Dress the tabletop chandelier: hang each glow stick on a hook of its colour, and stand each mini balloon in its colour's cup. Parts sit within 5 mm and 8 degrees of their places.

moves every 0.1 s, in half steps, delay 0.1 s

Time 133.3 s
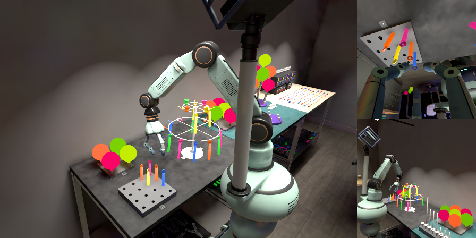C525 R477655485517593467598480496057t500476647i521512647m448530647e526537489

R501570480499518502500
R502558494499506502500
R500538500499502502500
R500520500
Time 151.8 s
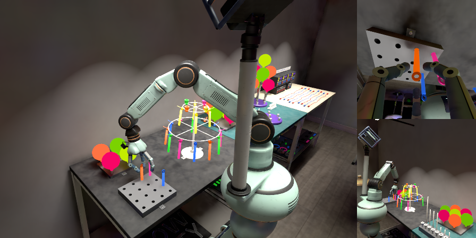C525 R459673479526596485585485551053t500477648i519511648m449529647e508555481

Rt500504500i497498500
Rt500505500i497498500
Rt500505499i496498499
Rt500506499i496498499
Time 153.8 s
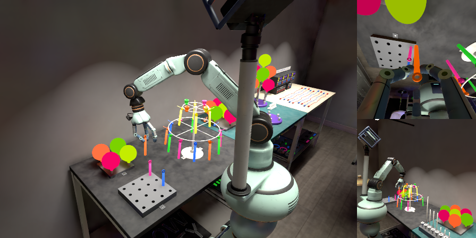C525 R461644505524596483589485543043t500487646i512508647m448530647e519544490

R514470622500514500500
R518470625501516498500
R523470624501518498500
R527472620501520498500
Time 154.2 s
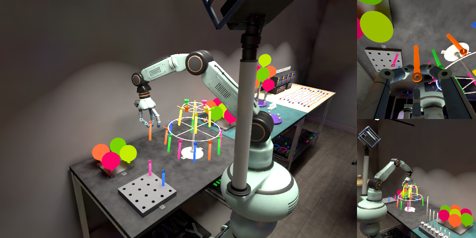C525 R466636536522595479594485530043t500487646i512508647m448530647e522549506

R533470622503522500500
R538470619502522501500
R545470614500526500500
R551472614501530498500
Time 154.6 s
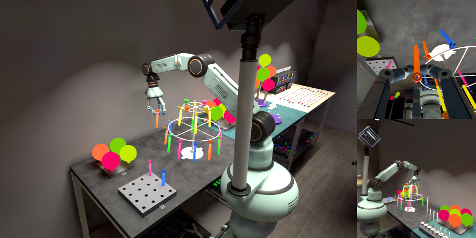C525 R473630559518595476598485516043t500487646i512508647m448530647e526553516

R559474610501532498500
R568474602500534500500
R580474597500538500500
R589478586501540498500
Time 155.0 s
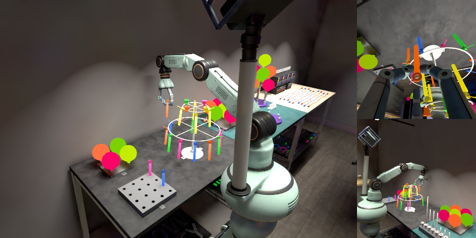C525 R487624582512595472598485490043t500487646i512508647m448530647e532561530

R601480572500544497500
R611484560500548497500
R617486544500550500500
R623490534500550500500
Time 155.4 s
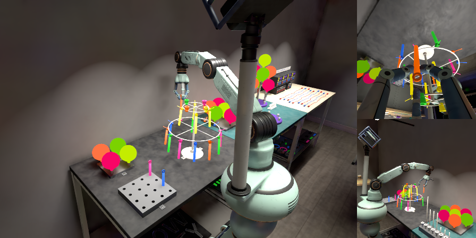C525 R514620598500595470586484452043t500487646i512508647m448530647e550557538

R625500522501550498500
R623514515500552497500
R618534506498550499500
R605560500500546500500
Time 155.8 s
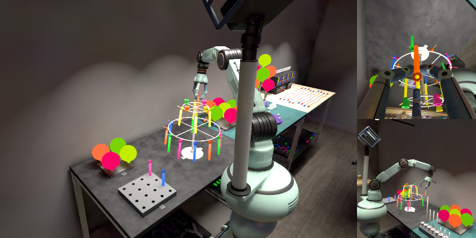C525 R541624601489595471561484423043t500487646i512508647m448530647e566547536

R577586489501536498500
R548604480500526497500
R519602477500514497500
R500588479501506498500
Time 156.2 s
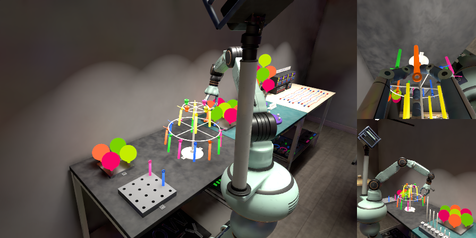C525 R552642598484595473544483412043t500487646i512508647m448530647e571545537

R493562484
R493540489
R497518495
hold
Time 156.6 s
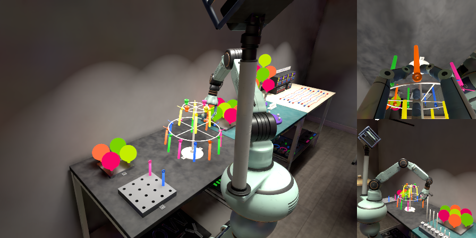C525 R551654595484595474543483411043t500487646i512508647m448530647e570548539

hold
R498502496501502498500
R495506490501504496500
R490508487
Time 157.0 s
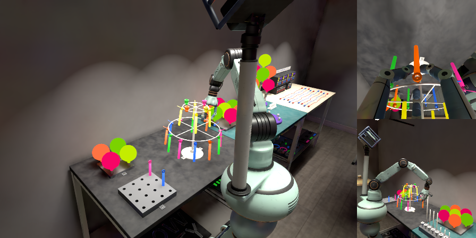C525 R551655594485596475541483411043t500487646i512508647m448530647e570547538

R490510484
R488512480
R485514477
R488514480
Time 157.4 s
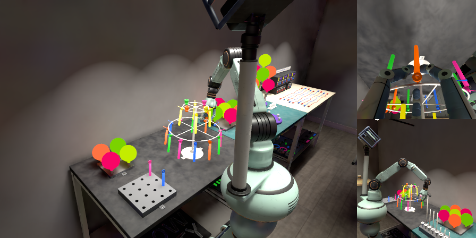C525 R548658590485596475541483410043t500487646i512508647m448530647e568546537

R492510485
R496504492
hold
R500500500
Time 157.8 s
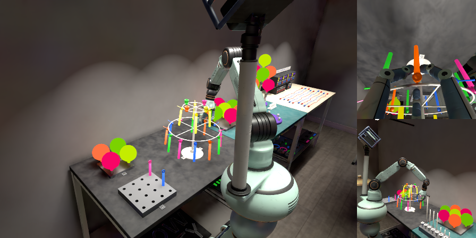C525 R547659588485596475541483410043t500487646i512508647m448530647e567546536

hold
Rt500497499i503501500
hold
Rt500497499i503502500
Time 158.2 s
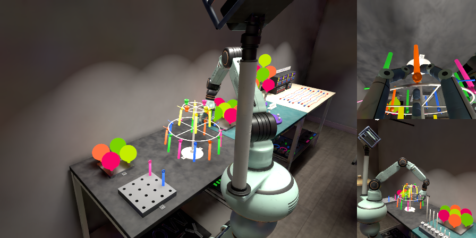C525 R547659588485596475541483410045t500484646i514509647m448530647e567546536

Rt500497499i502502500
Rt500495500i503502500
Rt500494501
Rt500494502i503501500
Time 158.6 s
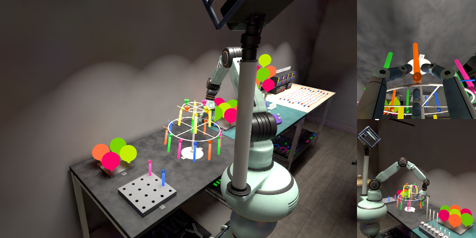C525 R547659588485596475541483410051t500479646i517511647m448530647e567546536

Rt500496501i503501499
hold
Ri503501500
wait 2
R500484500
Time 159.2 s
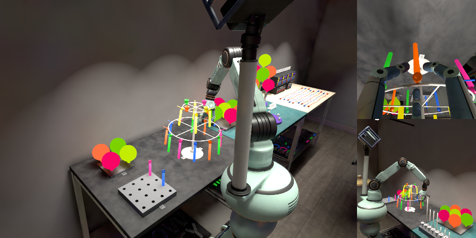C525 R547659588485596475541483410056t500475647i521512647m448530647e567546536

R502466501
R502442501
R500420500
R497394500
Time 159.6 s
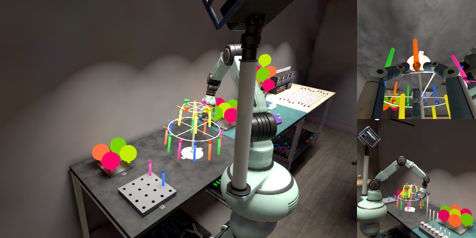C525 R547647588485596475541483410056t500475647i521512647m448530647e568540531

R496378502500498500500
R496370502
R493370502500496500500
R490370502500494500500
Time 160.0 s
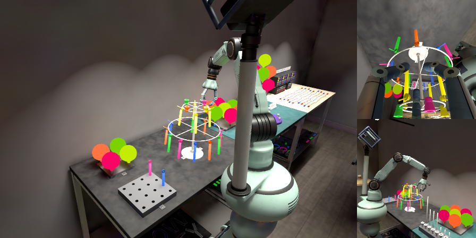C525 R546622588485596476542484411056t500475647i521512647m448530647e570534524

R486370501497494500500
R479370503498490499500
R471374504500486500500
R458386504500480500500
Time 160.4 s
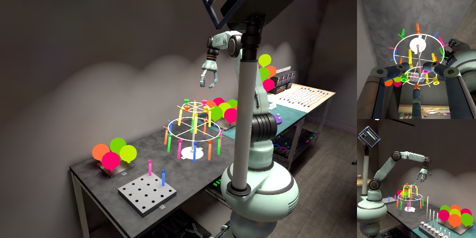C525 R542590589488596476549484414056t500475647i521512647m448530647e569530520

R446408502501476498500
R437452491503472500500
R431494476503468500500
R426528448503466500500
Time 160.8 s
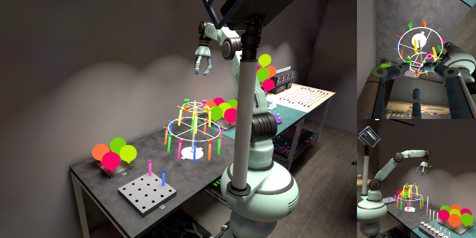C525 R529578586494597476565486426056t500475647i521512647m448530647e562534522

R424550425503466500500
R430562412504470501500
R434570408504472501500
R440574407503472503500
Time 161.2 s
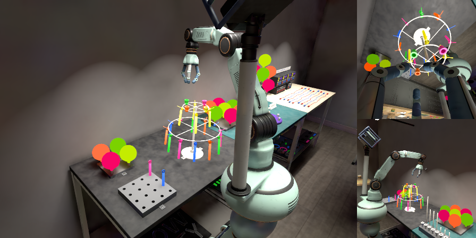C525 R515589571499597477580487441056t500475647i521512647m448530647e558528512

R443574410503474503500
R445576407503476500500
R447576408503476500500
R448576409503478503500
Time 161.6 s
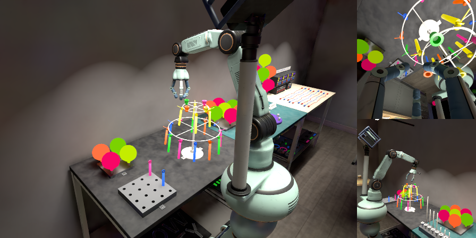C525 R502606551504598480590488458056t500475647i521512647m448530647e556524501

R451578409502478504500
R451580406502478501500
R453578407502478501500
R454580406502480501500
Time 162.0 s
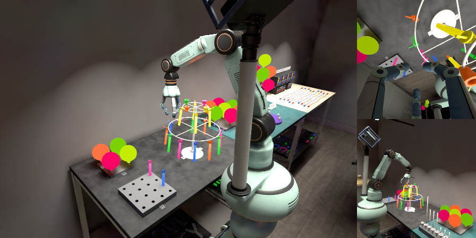C525 R491624530506598483596489474056t500475647i521512647m448530647e550524495

R454578409502480504500
R453580407502480504500
R453580407500480503500
R454580409502480501500
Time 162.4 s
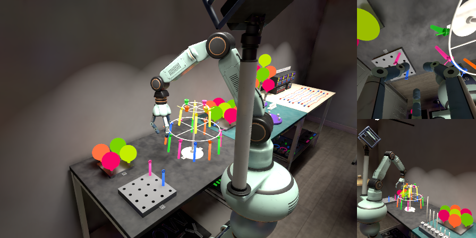C525 R480641510507599486599491490056t500475647i521512647m448530647e541527491

R456578410503480503500
R456578416502480504500
R463574429500484503500
R477570457499490502500
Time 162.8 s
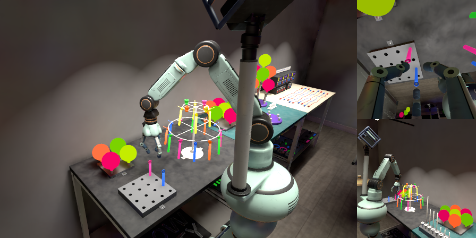C525 R471659491509599489600492505056t500475647i521512647m448530647e527535486

R491564482
R498550496
R500534500
R500518500
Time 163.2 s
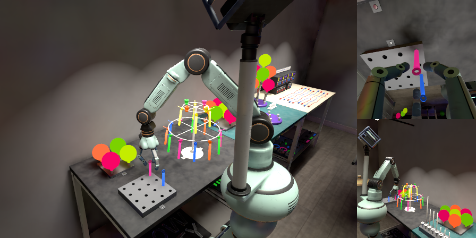C525 R468672487509599488599492508056t500475647i521512647m448530647e518543485

R502506501
hold
hold
Rt500503501i497499501
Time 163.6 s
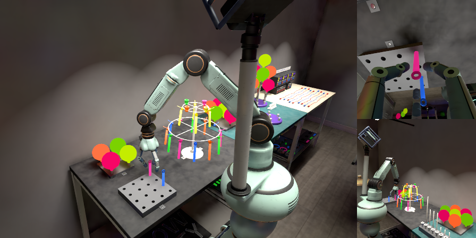C525 R468673487508599488599493508056t500475647i521512647m448530647e517544485

hold
Rt500503501
Rt500504500i497498500
Rt500505500i497498500
Rt500505500i497498500
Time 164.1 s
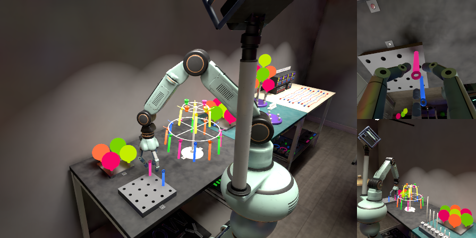C525 R468673487508599488599493508051t500480648i518511648m448530647e517544485

Rt500505499i496498499
Rt500504499i496497499
Ri496498499
Ri497498499
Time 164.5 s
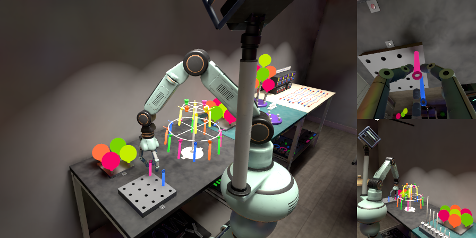C525 R468673487508599488599493508045t500485647i514508647m448530647e517544485

Rt500502499i496497499
Rt500503499i496496498
R500498500t500504499
R500486500i496495498
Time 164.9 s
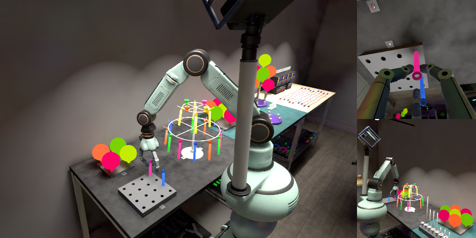C525 R468673487508599488599493508043t500486647i513508647m448530647e517544485

R499472502t500504499i496494497
R499450507
R500434518
R501436551500502500500
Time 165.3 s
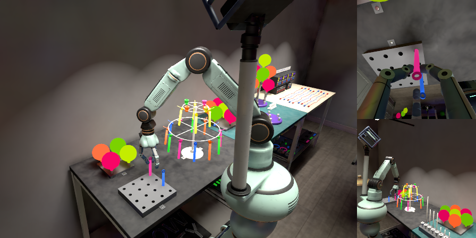C525 R468667488508599488599493508043t500486647i513508647m448530647e520541485

R500450584
R498462608498502499500
R501474619501504498500
R504480622501504498500
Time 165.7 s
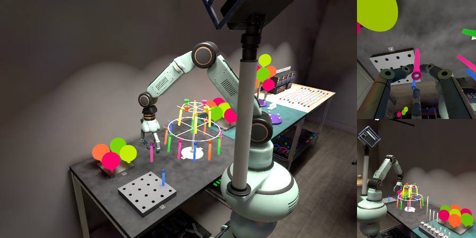C525 R469654508508599488600493506043t500486647i513507647m448530647e527538494

R504480622
R506480623500502500500
R509482623502504501500
R513482624503504500500
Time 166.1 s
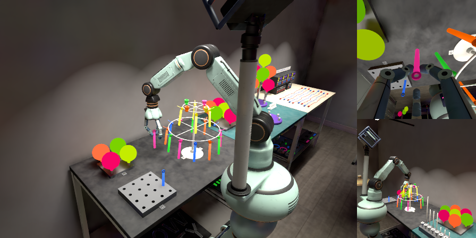C525 R470650531508599487600492504043t500486647i513507647m448530647e528541502

R517482622501504498500
R520484622501504498500
R527488620
R534490618503504500500
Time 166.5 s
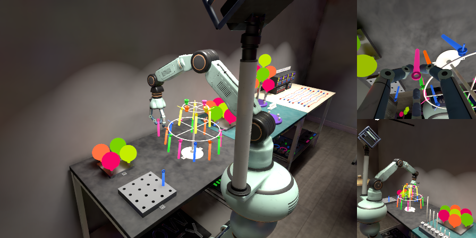C525 R474646558508599487600492501043t500486647i513507647m448530647e529549515

R542490614
R557494606500504500500
R569500598500504500500
R580510578501504498500
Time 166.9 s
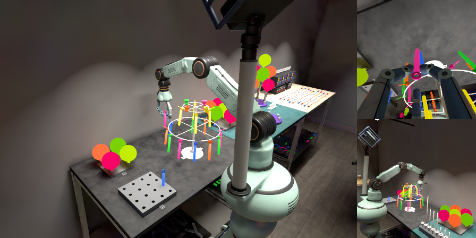C525 R486644586508599487600492498043t500486647i513507647m448530647e534560531

R583518554
R562528526501502498500
R538536508
R517538499
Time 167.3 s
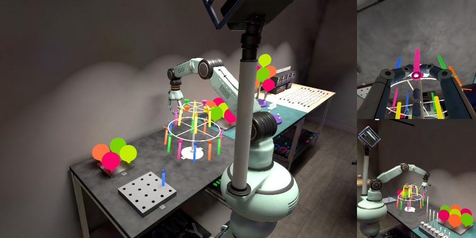C525 R502649596509599487599491496043t500486647i513507647m448530647e540560535

R507530495
R502518494
hold
hold
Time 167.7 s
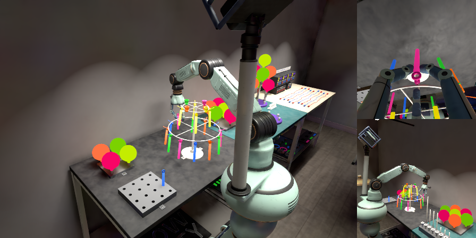C525 R503655595509599487599491496043t500486647i513507647m448530647e540560535

hold
R503502497499504504500
R505504494499508507500
R510506488498506506500
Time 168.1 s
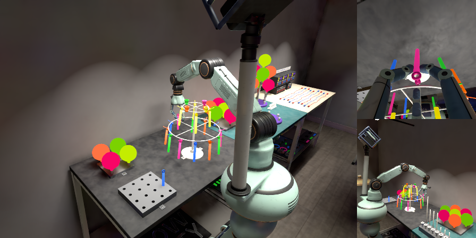C525 R503655595507599487600493493043t500486647i513507647m448530647e541560535

R511508483499504504500
R511512478
R512516476
R511512481
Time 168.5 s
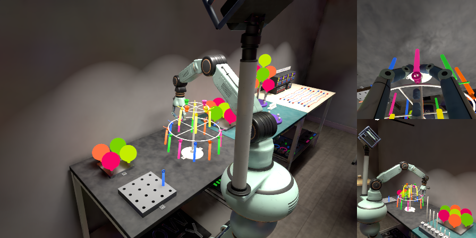C525 R506658590504599486599495491043t500486647i513507647m448530647e543555533

R509508486
hold
R501502498
hold
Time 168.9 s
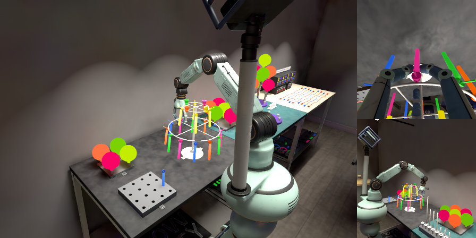C525 R507659588504599486599495491043t500486647i513507647m448530647e543554532

hold
Rt500497499i503501500
hold
Rt500497499i503502500
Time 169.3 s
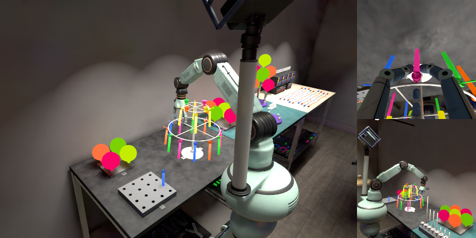C525 R507659588504599486599495491046t500484647i514508647m448530647e543554532

Rt500497499i502502500
Rt500497499i502502500
Rt500495500i503501500
Rt500494501i503501500
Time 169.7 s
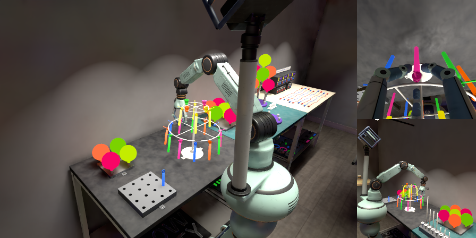C525 R507659588504599486599495491049t500481646i516510647m448530647e543554532

hold
Ri502502500
Ri503502500
hold
hold
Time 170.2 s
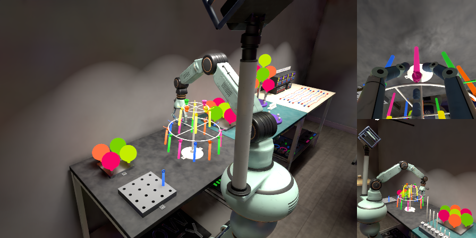C525 R507659588504599486599495491055t500476647i520511647m448530647e543554532

R500486500
R500468500
R497446497
R489432491
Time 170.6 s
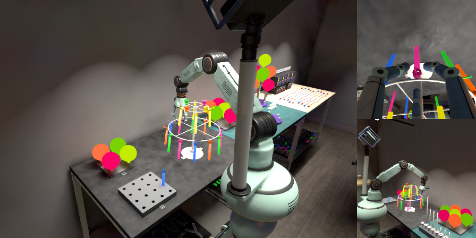C525 R507656588504599487599495491057t500476647i521512647m448530647e544552531

R468432473
R445442451
R426462430
R417480412
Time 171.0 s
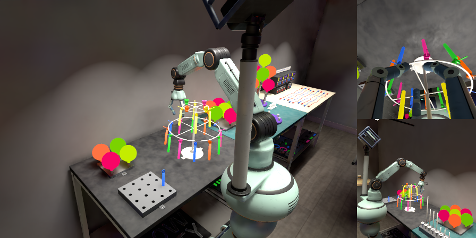C525 R500642582504599487599495491057t500476647i521512647m448530647e543546525

R425494400496500499500
R438502390494500498500
R453508385494500498500
R466512379494500498500
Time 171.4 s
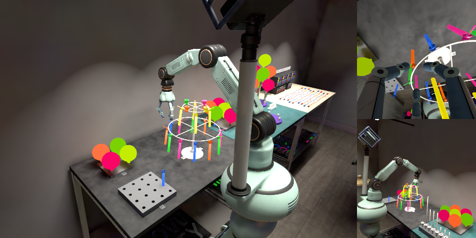C525 R483640558505599485599494491057t500476647i521512647m448530647e536540512

R478516377493500496500
R488520378491500495500
R496522378491498495500
R501524378491498495500
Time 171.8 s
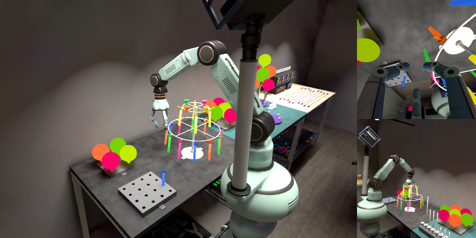C525 R478643534508598481599491492057t500476647i521512647m448530647e534536504

R507524377490500497500
R511526378490500497500
R515526380491500495500
R518528379490500494500
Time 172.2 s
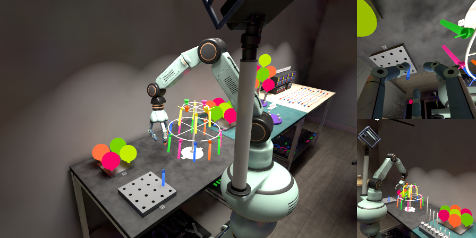C525 R480649503511596474599486493057t500476647i521512647m448530647e533532492

R521530382490500494500
R522532385488500495500
R520542402490500497500
R516556422493500496500
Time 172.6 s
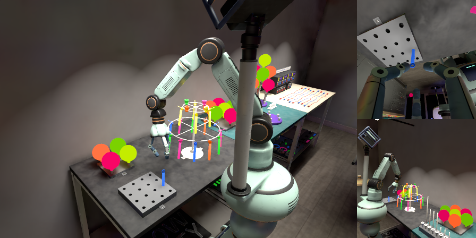C525 R484655480515594468598482495057t500476647i521512647m448530647e531532486

R509562455
R503562484
R501550498
R499534502
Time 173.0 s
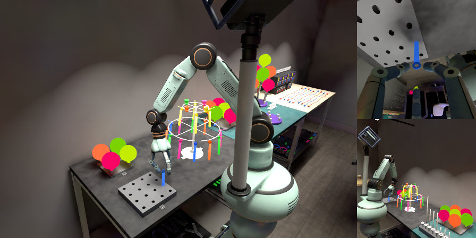C525 R486670468517592465598480495057t500476647i521512647m448530647e521539484

R500518500
hold
hold
hold
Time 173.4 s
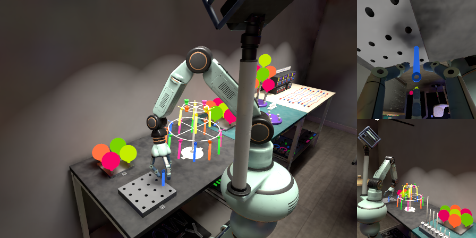C525 R486673468517592465598481495057t500476647i521512647m448530647e520541484

Rt500503501i498498501
hold
Rt500503501i497499501
Rt500504500i497499500
Rt500505500i496498500
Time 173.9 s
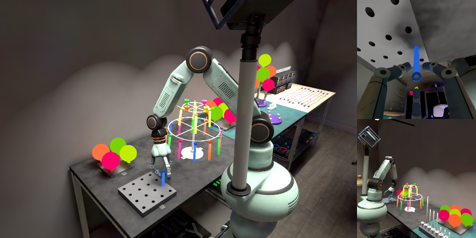C525 R486673468516592465598481495052t500479648i519511648m448530647e520541484

Rt500505499i496498499
Rt500505499i496498499
Ri496497499
Ri496498499
